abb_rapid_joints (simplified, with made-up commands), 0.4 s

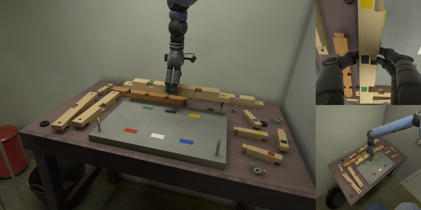R joints 97 48 -125 95 -60 2 -41, 760 -405 128, -1 0 -100, -100 4 1, 39, tips 0 -31 176, 15 31 177, -15 31 177. Torso joints 911. Base. Camera -142 -558 499, 87 22 -45, 26 -97 3
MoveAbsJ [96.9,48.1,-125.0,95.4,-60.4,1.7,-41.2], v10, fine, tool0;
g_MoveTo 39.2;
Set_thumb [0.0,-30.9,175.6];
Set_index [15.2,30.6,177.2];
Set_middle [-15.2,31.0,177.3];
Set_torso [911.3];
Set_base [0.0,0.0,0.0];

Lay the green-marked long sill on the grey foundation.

MoveAbsJ [95.9,47.7,-124.8,94.7,-59.7,1.2,-40.9], v40, fine, tool0;
g_MoveTo 24.3;
Set_thumb [0.0,-3.2,164.8];
Set_index [15.2,9.7,170.3];
Set_middle [-15.2,9.1,170.4];
